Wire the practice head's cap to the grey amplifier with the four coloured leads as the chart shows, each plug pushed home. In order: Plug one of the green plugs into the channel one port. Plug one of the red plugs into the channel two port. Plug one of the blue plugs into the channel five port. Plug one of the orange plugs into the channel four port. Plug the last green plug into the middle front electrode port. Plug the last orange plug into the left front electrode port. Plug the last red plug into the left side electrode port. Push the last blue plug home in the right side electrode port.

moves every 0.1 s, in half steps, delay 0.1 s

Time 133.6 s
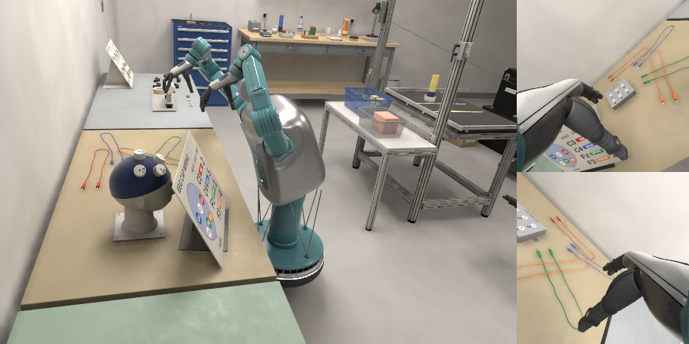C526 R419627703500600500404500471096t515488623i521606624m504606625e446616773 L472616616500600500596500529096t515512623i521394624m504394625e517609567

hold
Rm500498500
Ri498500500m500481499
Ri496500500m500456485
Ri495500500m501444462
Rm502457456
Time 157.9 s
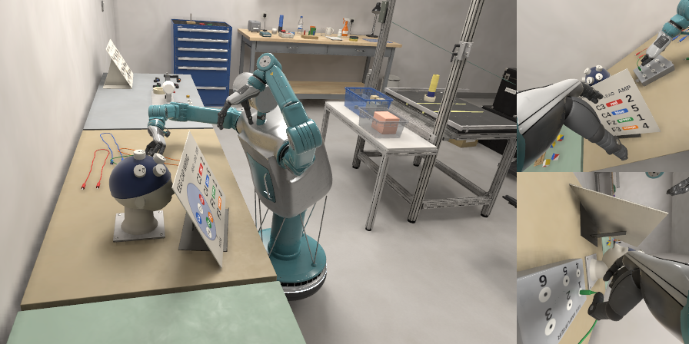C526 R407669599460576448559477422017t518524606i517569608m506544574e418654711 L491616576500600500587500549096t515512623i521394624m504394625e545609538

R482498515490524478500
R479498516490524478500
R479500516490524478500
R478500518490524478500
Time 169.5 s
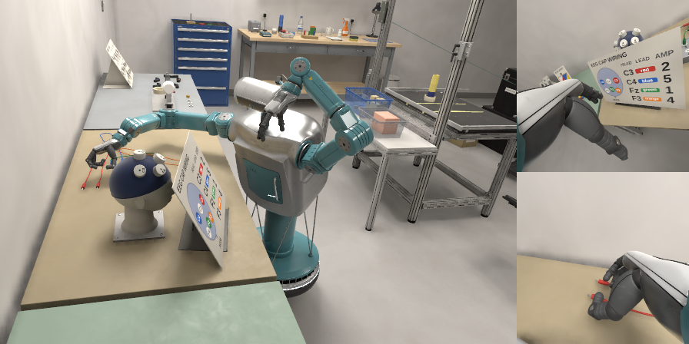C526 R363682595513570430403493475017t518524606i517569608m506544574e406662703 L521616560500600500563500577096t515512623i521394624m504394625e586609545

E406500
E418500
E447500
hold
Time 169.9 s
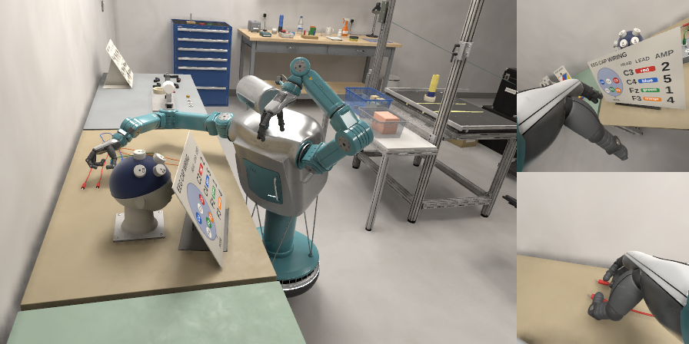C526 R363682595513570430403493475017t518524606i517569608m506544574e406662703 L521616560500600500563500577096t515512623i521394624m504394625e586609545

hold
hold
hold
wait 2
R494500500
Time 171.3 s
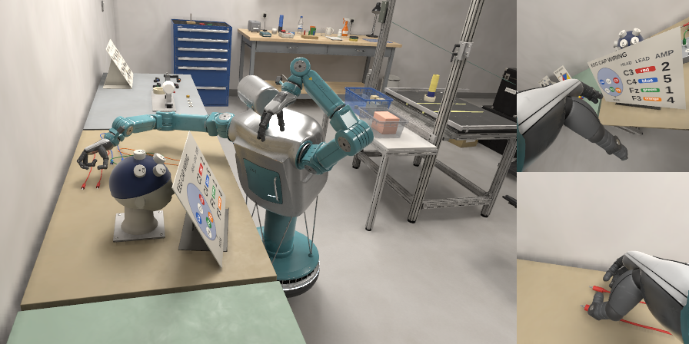C526 R354682593513571431402499480017t518524606i517569608m506544574e404663696 L521616560500600500563500578096t515512623i521394624m504394625e586609545

R486522496503504499500
R493520497
R498518499
hold
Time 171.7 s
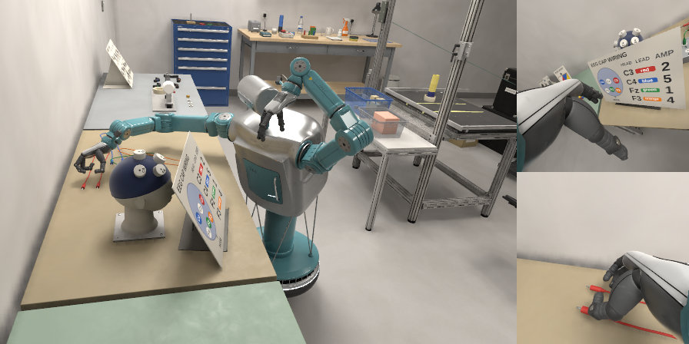C526 R352686593512572432402500482017t518524606i517569608m506544574e404664695 L521616560500600500563500577096t515512623i521394624m504394625e586609545

R500504500
hold
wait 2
R486504481
R473512462499498497500
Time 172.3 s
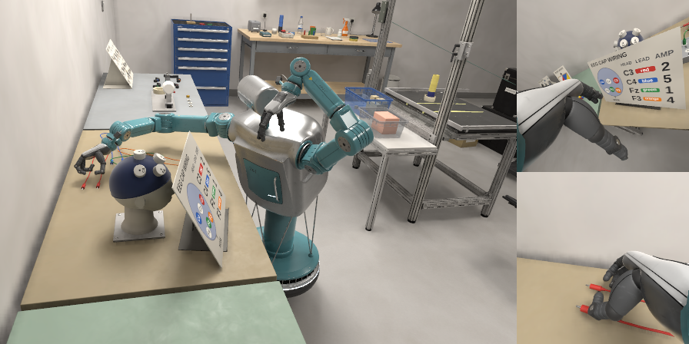C526 R352687593512572432402499482017t518524606i517569608m506544574e404665693 L521616560500600500563500577096t515512623i521394624m504394625e586609545

R473530460
R479544472
R488542486
R496532494
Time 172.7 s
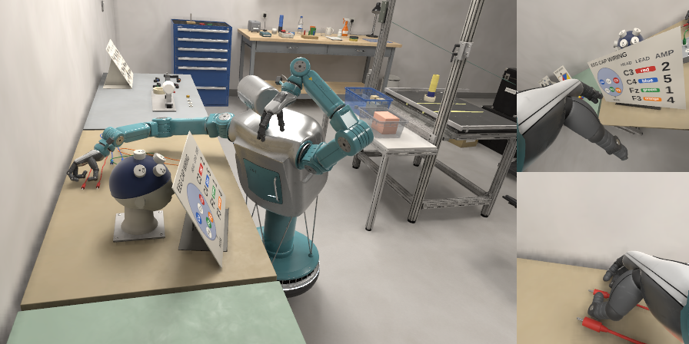C526 R347694585514572432402501481017t518524606i517569608m506544574e403669685 L521616560500600500563500578096t515512623i521394624m504394625e586609545

R498520499
R500512500
R500506500
hold
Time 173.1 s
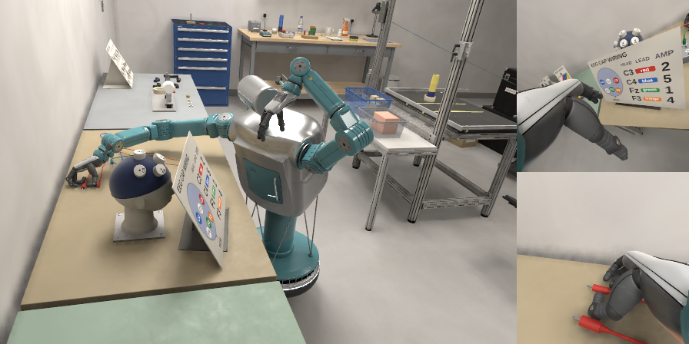C526 R347698585513571431402500481017t518524606i517569608m506544574e403670685 L521616560500600500563500577096t515512623i521394624m504394625e586609545

hold
hold
hold
Rt500505500i500496500
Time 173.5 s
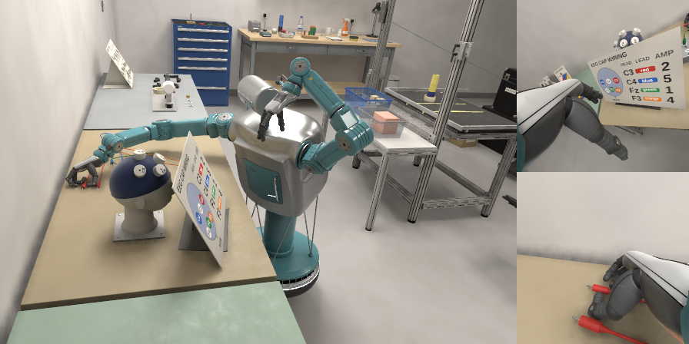C526 R347698585513571431402500481016t518524606i517569607m506544574e403670685 L521616560500600500563500577096t515512623i521394624m504394625e586609545

hold
Ri500495500
Ri501496500
Rt500502500i501496500
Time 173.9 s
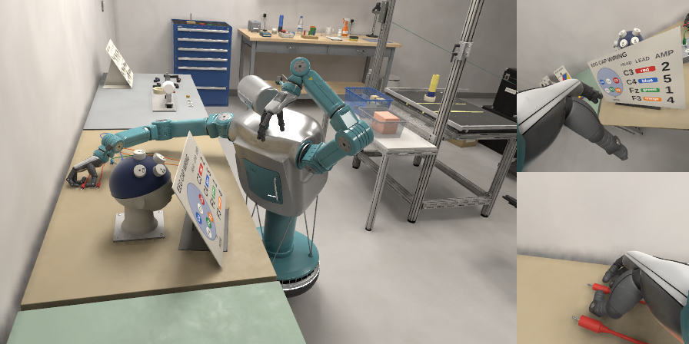C526 R346698585513572431402500481010t518529606i518565607m506544574e403670685 L521616560500600500563500577096t515512623i521394624m504394625e586609545

Ri501496501
Rt500503501i500496501
Rt499503500i500496500
Rt499504500i500495500
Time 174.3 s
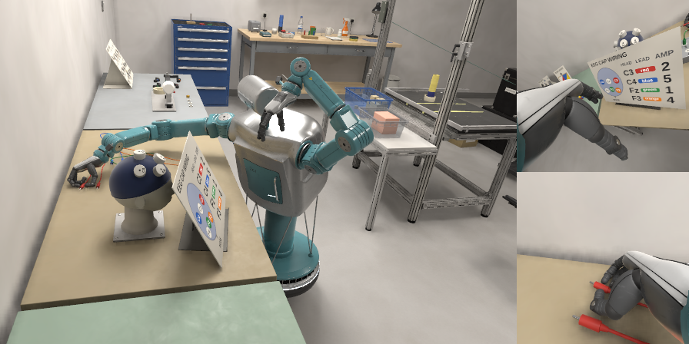C526 R347698585513571431402500481005t518532607i518559608m506544574e403670685 L521616560500600500563500578096t515512623i521394624m504394625e586609545

Ri500495500
Rt500500499i500499499
Rt500503497i501497497m500500498
Rt501507496i502494496m500500497
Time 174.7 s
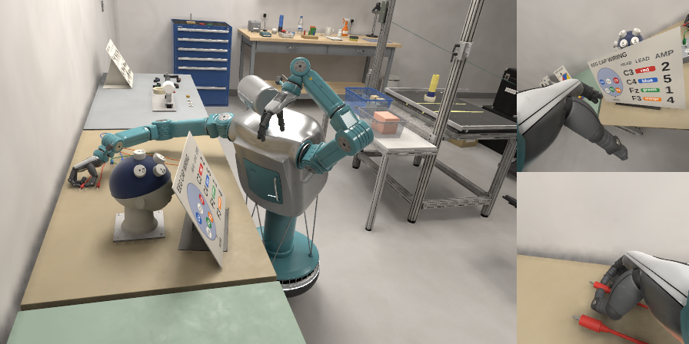C526 R347698585513572431402500481003t518532606i519557607m507544574e403670685 L521616560500600500563500577096t515512623i521394624m504394625e586609545

Rt500509496i501493496m500500497
R500502500i501492496m500500497
R500500500i501491496m500500497
R500496500t500508497m500500497
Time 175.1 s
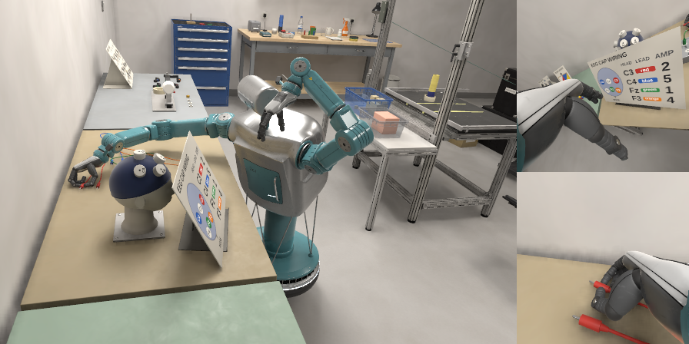C526 R347698585513572432402500481001t518534605i519557607m506545570e403670685 L521616560500600500563500577096t515512623i521394624m504394625e586609545

R500490500m500500497
R500480500t501506498i502493496m500500497
R500470500t501503499i501496497m500500497
R500466500t501502500i501497498m500500497e496482498
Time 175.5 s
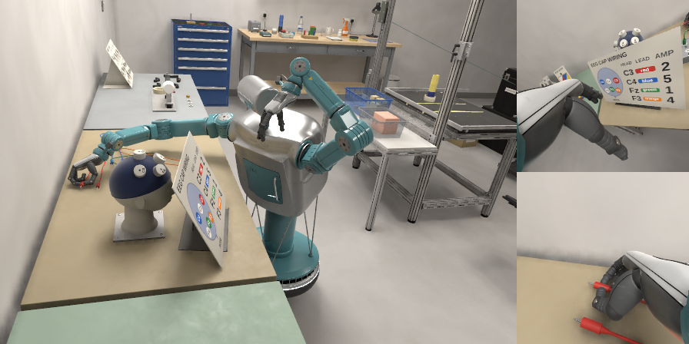C526 R347694585513572432402501481001t518535605i519557608m507545566e403669685 L521616560500600500563500577096t515512623i521394624m504394625e586609545

R500462500m500500497
R500466500m500500497
R500476500
R500486500
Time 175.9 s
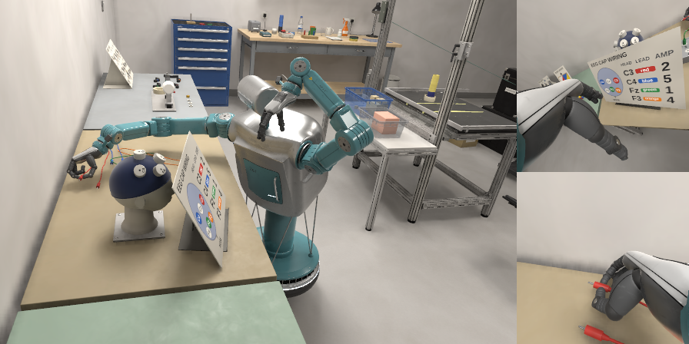C526 R347688585513572432402501481001t518534606i519557608m507545563e402666684 L521616560500600500563500577096t515512623i521394624m504394625e586609545

hold
R500498500
hold
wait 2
R500494500503500499500
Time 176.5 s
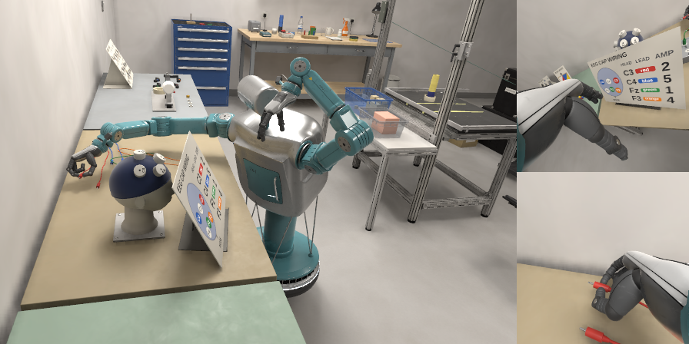C526 R347686585513572432402501481001t518534606i519557608m507545563e402665684 L521616560500600500563500577096t515512623i521394624m504394625e586609545

R500486500503498499500
R501486498502492505500
R503490499503484514500
R504494500505480519500
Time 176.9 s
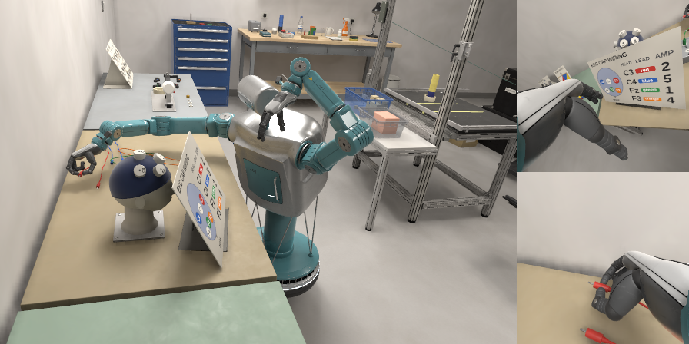C526 R347684585514573433403498477001t518534606i519557608m507545563e402665684 L521616560500600500563500577096t515512623i521394624m504394625e586609545

R506498502504478521500
R506500500503476523500
R506502500503476523500
R508502501503476523500
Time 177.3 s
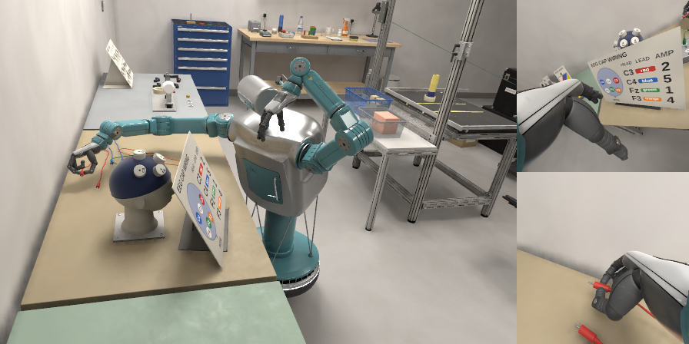C526 R348684585513577438408486463001t518534606i519557608m507545563e402665685 L521616560500600500563500577096t515512623i521394624m504394625e586609545

R510502502501476522500
R510502502501476522500
R513504501503476523500
R514504502504476526500
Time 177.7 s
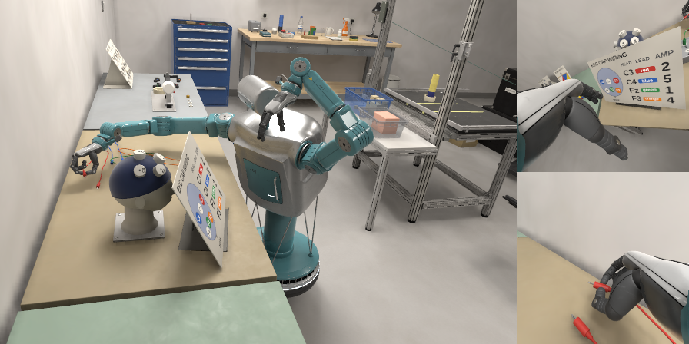C526 R350684586510580441420472447001t518534606i519557608m507545563e403666687 L521616560500600500563500577096t515512623i521394624m504394625e586609545

R514502502502476525500
R516502504502476525500
R516502504502476525500
R518500503502478525500
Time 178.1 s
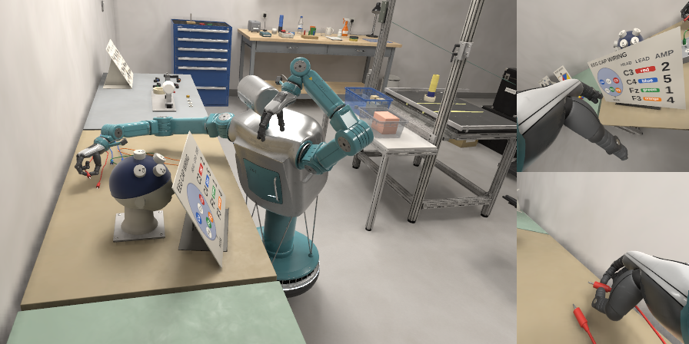C526 R353685587504584445440458432002t518534606i519557608m507545563e403667690 L521616560500600500563500577096t515512623i521394624m504394625e586609545

R521500502502478525500
R520500504504478526500e502496512
R520500504504478526500
R522498505502476525500
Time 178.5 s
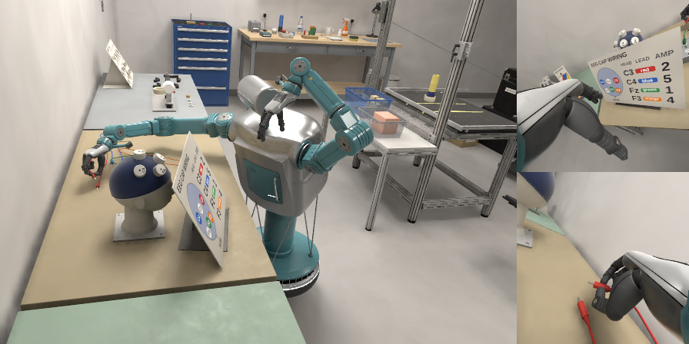C526 R356685587497585448458452423002t518534606i519557608m507545563e404668692 L521616560500600500563500577096t515512623i521394624m504394625e586609545

R524500506504476526500
R524496506504478528500
R524494506504480526500
R526494505502478525500
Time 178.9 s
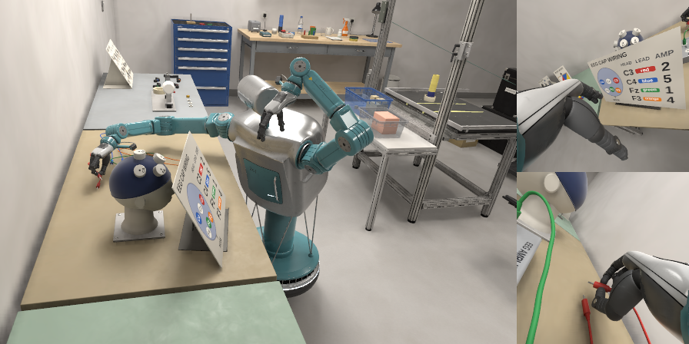C526 R362685588488585449485448416002t518534606i519557608m507545563e404668695 L521616560500600500563500578096t515512623i521394624m504394625e586609545

R528496505504478526500
R527496507504480528500
R527492507504480528500
R530490506504480526500
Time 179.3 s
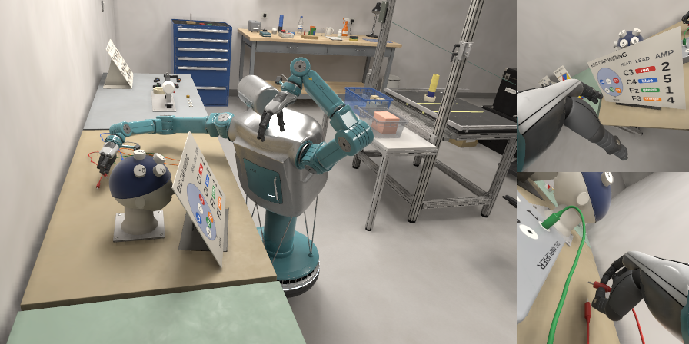C526 R366684589480584449505449414002t518534606i519557608m507545563e405668697 L521616560500600500563500578096t515512623i521394624m504394625e586609545

R530490506504480526500
R530490506506480526500
R532488507506480526500
R534486506505482528500
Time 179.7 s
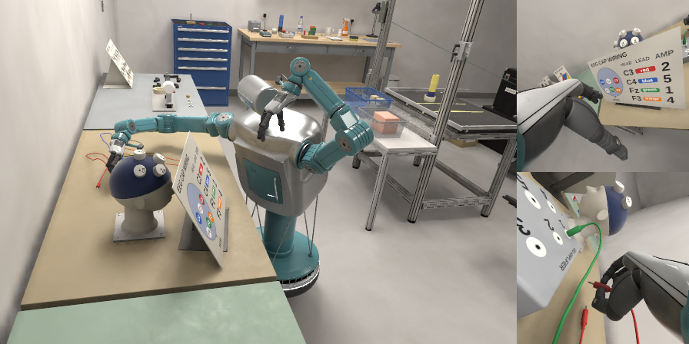C526 R373681591470580449531457415002t518534606i519557608m507545563e406666700 L521616560500600500563500577096t515512623i521394624m504394625e586609545

R534486506506482526500
R534484506506482526500
R536484507506482526500
R536482507506482526500
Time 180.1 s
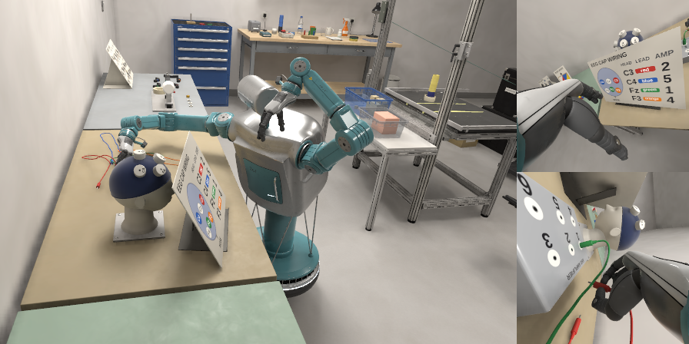C526 R380678592462576448547468418002t518534606i519557608m507545563e406665702 L521616560500600500563500577096t515512623i521394624m504394625e586609545

R536480507507484525500
R538480507509484525500
R538480507509484525500t500504498i500495498
R539482506510486524500
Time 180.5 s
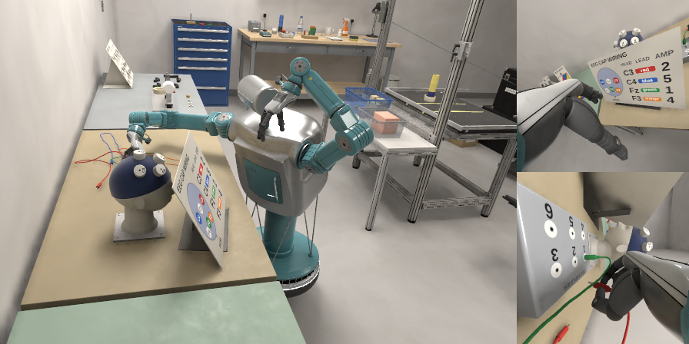C526 R387674593454571447562483424002t518534606i519557608m507545563e406663703 L521616560500600500563500578096t515512623i521394624m504394625e586609545

R539488506510486522500e498486499
R537496505509488521500
R533502505507490518500
R520512504504494510500
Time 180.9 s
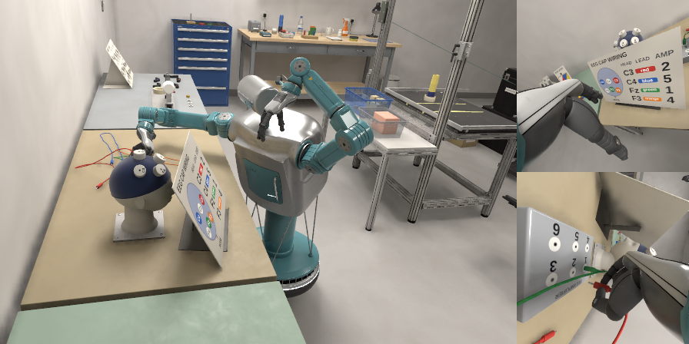C526 R396671595446565446572502430001t517534606i518557608m507545563e406660703 L521616560500600500563500578096t515512623i521394624m504394625e586609545

R508518501
R500516500
R500506500
hold
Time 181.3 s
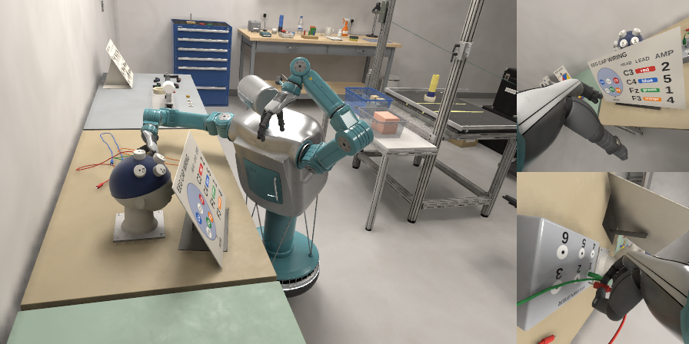C526 R398674595445564446573504432001t517534606i518557608m507545563e406661703 L521616560500600500563500577096t515512623i521394624m504394625e586609545

hold
hold
R500510500502500501500
R500522500
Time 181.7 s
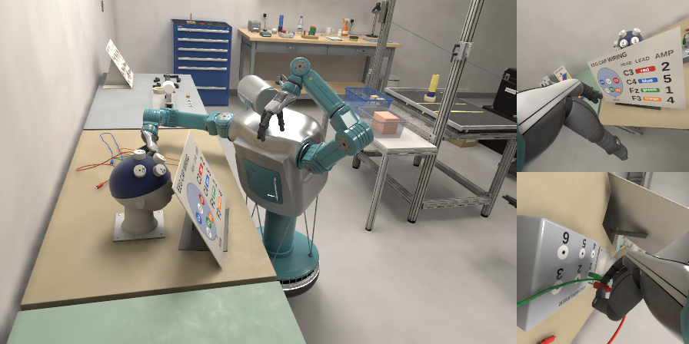C526 R398674595445564446573504432001t517534606i518557608m507545563e406661703 L521616560500600500563500577096t515512623i521394624m504394625e586609545

R500526500502500501500
R499522502
R500518500
R500516500
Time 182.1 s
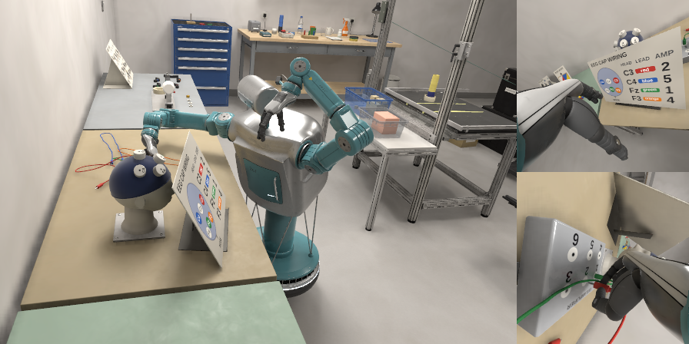C526 R398679595445565447573506432001t517534606i518557608m507545563e406662704 L521616560500600500563500577096t515512623i521394624m504394625e586609545

R500510500
hold
hold
hold
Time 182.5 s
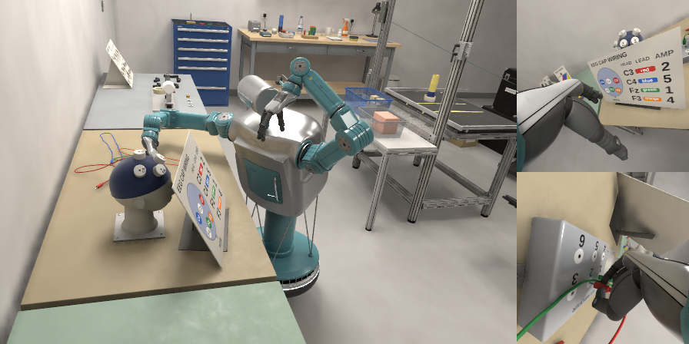C526 R398680595445564447573506432001t517534606i518557608m507545563e407662705 L521616560500600500563500578096t515512623i521394624m504394625e586609545

hold
R498504499502500501500t501506497i502493496m500500501
R498508499t501507497i502492496
R499510502t501508496i502491495
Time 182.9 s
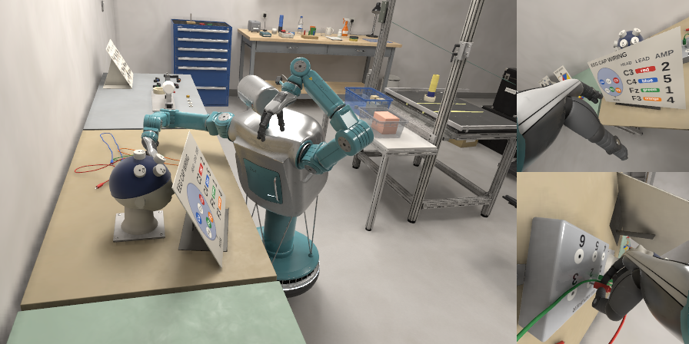C526 R398681595445565447573506432001t517534606i519557608m507545563e406662704 L521616560500600500563500577096t515512623i521394624m504394625e586609545

R498510504500500500500t501510496i501489494
Rt502511495i502488493m500500499
R497508503500500500500t502513494i503487492
Rt502514493i503485491
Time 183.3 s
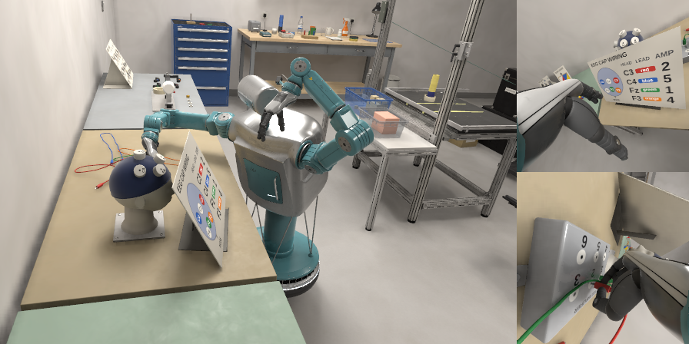C526 R398681595445564447573506432001t517535605i518557608m507545563e407662705 L521616560500600500563500577096t515512623i521394624m504394625e586609545

R497508501t503516492i504484490
hold
Ri504483489
hold
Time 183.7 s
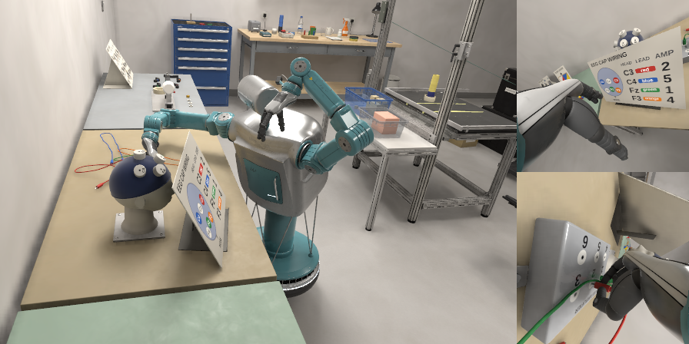C526 R398682595445564447573506432000t517536605i518557609m507545563e407662705 L521616560500600500563500578096t515512623i521394624m504394625e586609545

hold
R497506503499500497500
R497510503498500495500
R497514503
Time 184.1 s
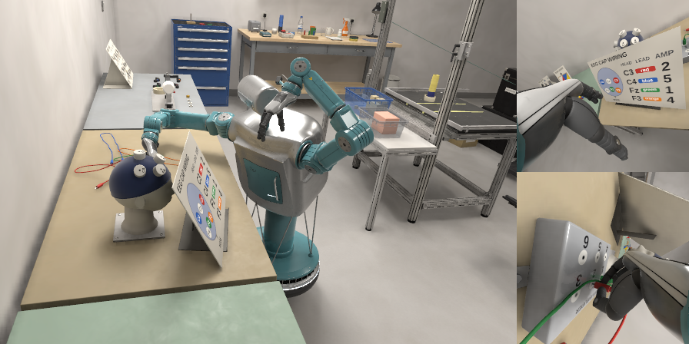C526 R398682595446564446573505432000t517536605i518557609m507545563e407662705 L521616560500600500563500578096t515512623i521394624m504394625e586609545

R497516503
R497518503500500500500
R496522505
R496522505
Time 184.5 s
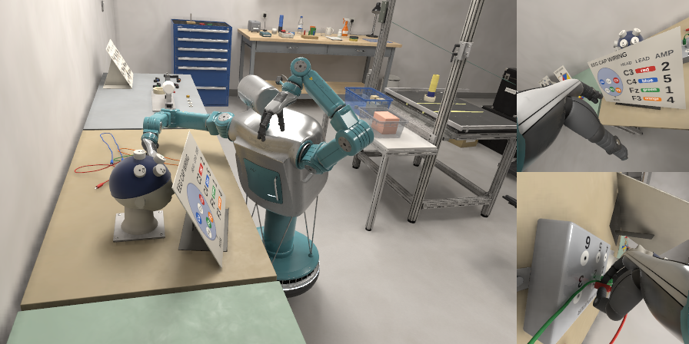C526 R398682595446564445573502432000t516536605i518557609m507545563e407662706 L522616560500600500563500577096t515512623i521394624m504394625e586609545

R496524505
R496524505501500498500
R498518506500500500500
R500520506
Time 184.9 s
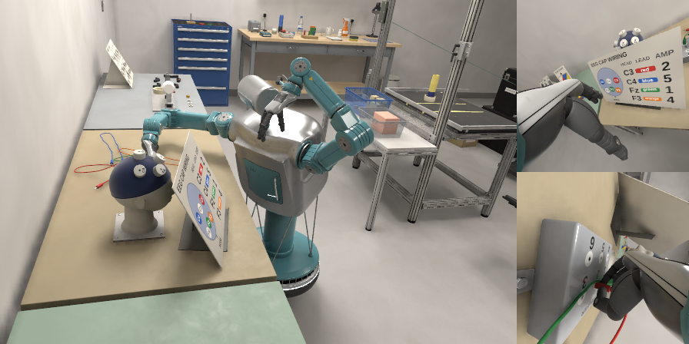C526 R398684595447563444573501432000t516536605i518557609m507545563e408662707 L522616560500600500563500578096t515512623i521394624m504394625e586609545

R499520508502500501500
R498516506504500500500
R497510501507500499500
R497508501
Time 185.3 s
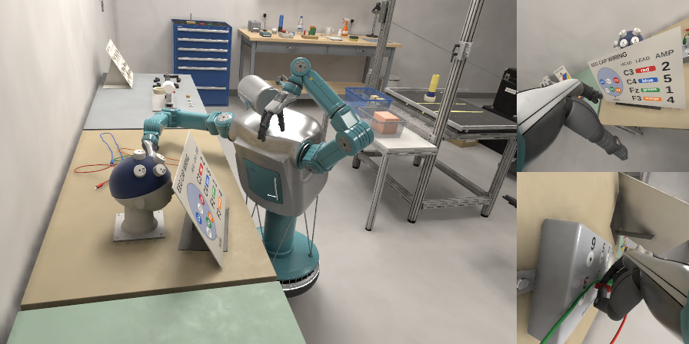C526 R398684596446563444573501432000t516536605i518558609m507545563e408662708 L522616560500600500563500578096t515512623i521394624m504394625e586609545

hold
hold
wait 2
R497500501
R500494500
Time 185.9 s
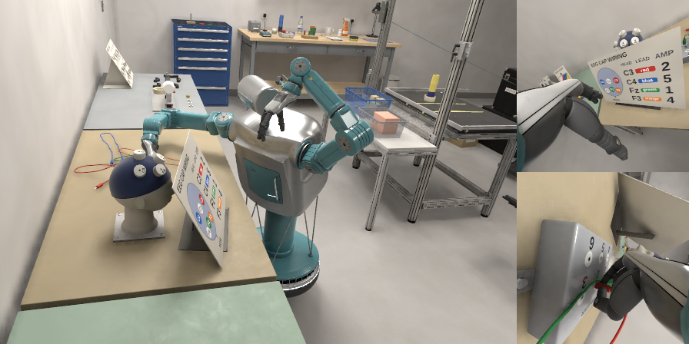C526 R398684595447564445573502432000t516536606i518557609m507545563e407663706 L521616560500600500563500577096t515512623i521394624m504394625e586609545

R500494500
R499494502
hold
hold
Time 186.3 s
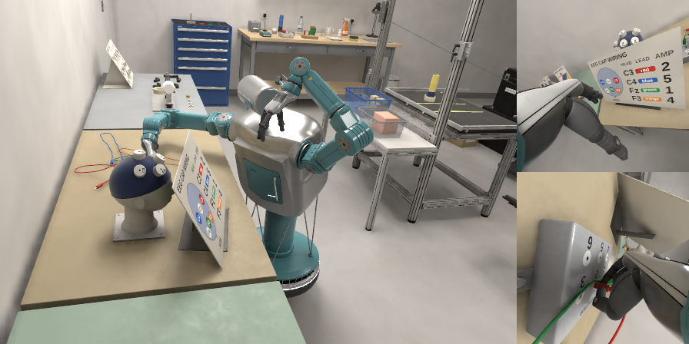C526 R398683595447565446573503432000t518536606i518557609m507545563e407663706 L521616560500600500563500577096t515512623i521394624m504394625e586609545

hold
R500498500t501513492i503485490m500500501
R503498503t500505497i501495495m500499505
R523488527t499493500i499507498m500498508
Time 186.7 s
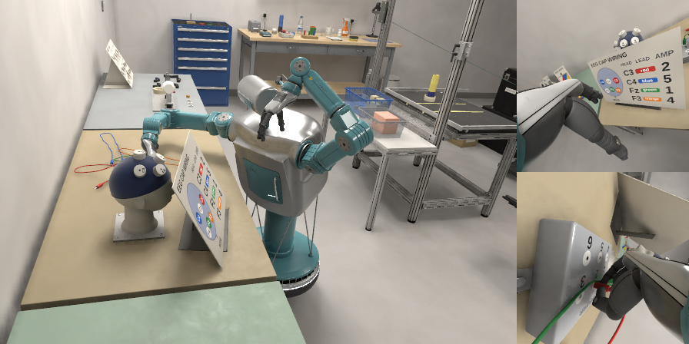C526 R398683595447565445573503432000t518536606i519557609m507545563e407663706 L521615560500600500563500577096t515512623i521394624m504394625e586609545

R544476549t499489501i498512499m500500507
R550454551t500490500i499512500m500500503
R538444538t500493501m500501505
R522462520i500502500
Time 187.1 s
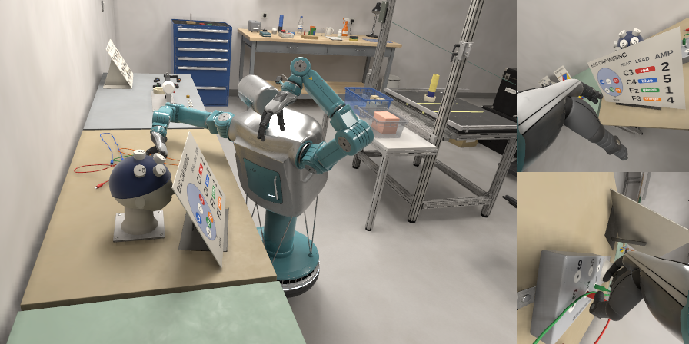C526 R407674605446564446573503431015t517526606i517569608m507544571e411657715 L521616560500600500563500577096t515512623i521394624m504394625e586609545

R508486508
hold
hold
hold
R502494501503500499500
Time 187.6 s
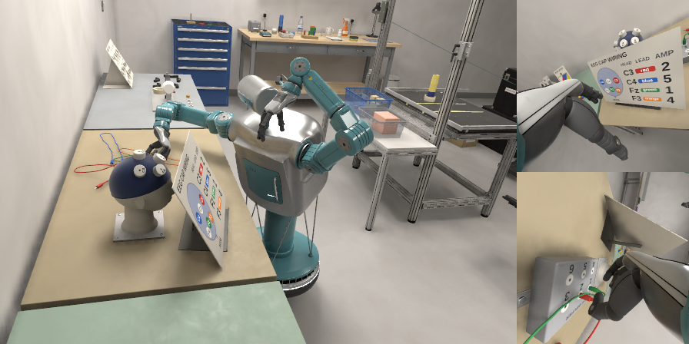C526 R408673606446565446573503432017t517525607i517569608m507544574e412656716 L521616560500600500563500578096t515512623i521394624m504394625e586609545

R501488503503502497500
R497488503501508492500
R493490506498514484500
R488492508498518480500
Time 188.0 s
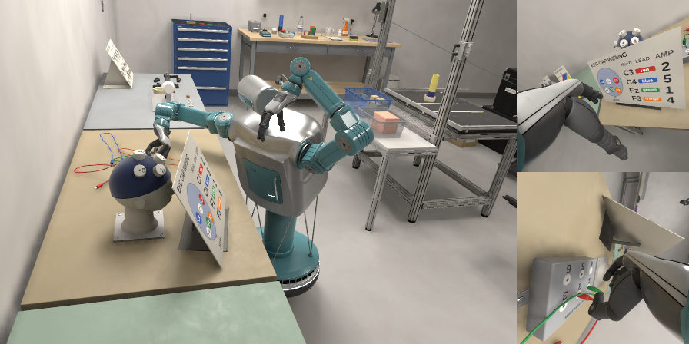C526 R408671606447567448571501430017t517525607i517569608m507544574e411656715 L521616560500600500563500578096t515512623i521394624m504394625e586609545

R485494509497520477500
R485498509497522477500
R485498509498522475500
R483500510496522474500
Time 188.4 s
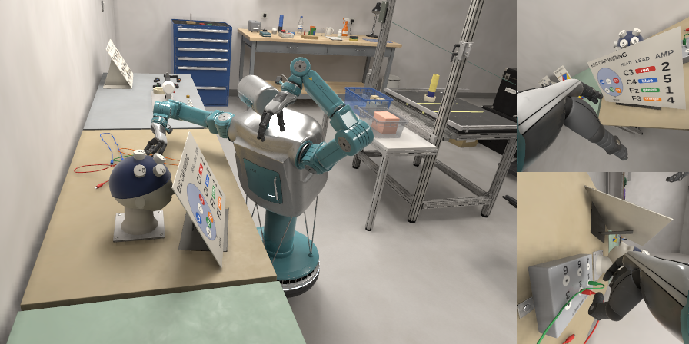C526 R405670609452575454557487419017t517525607i517569608m507544574e413655718 L521616560500600500563500577096t515512623i521394624m504394625e586609545

R483500510495522476500
R483502510497522477500
R482502512498522475500
R482502512496524474500
